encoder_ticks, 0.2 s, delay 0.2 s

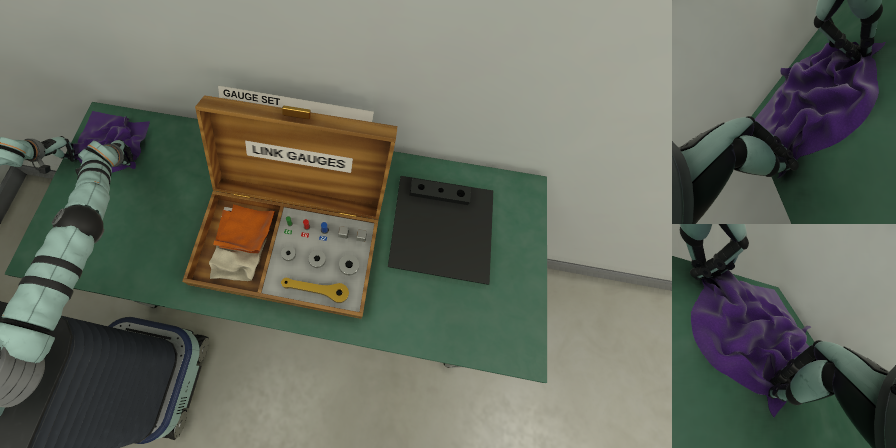R joints 88 17 -110 40 102 -31 40, 665 -38 14, 0 0 -100, 94 34 0, 0, tips 13 32 105, 19 41 105, 3 42 106. L joints 90 34 -116 65 75 -31 77, 642 140 14, 1 0 -100, -99 14 -1, 0, tips 8 -40 103, 17 -31 101, 2 -45 106. Torso joints 295. Base. Camera 167 -817 1107, 35 7 -93, 20 -98 0
3046,2237,793,2507,3210,1696,2507,0,13,32,105,19,41,105,3,42,106,3077,2434,730,2784,2905,1696,2923,0,8,-40,103,17,-31,101,2,-45,106,295,0,0,2048

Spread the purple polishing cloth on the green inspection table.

3128,2283,703,2639,3155,1706,2700,0,16,60,92,16,24,97,4,34,101,3112,2462,735,2839,2911,1654,2965,0,15,-62,92,16,-26,98,4,-34,101,297,0,0,2048
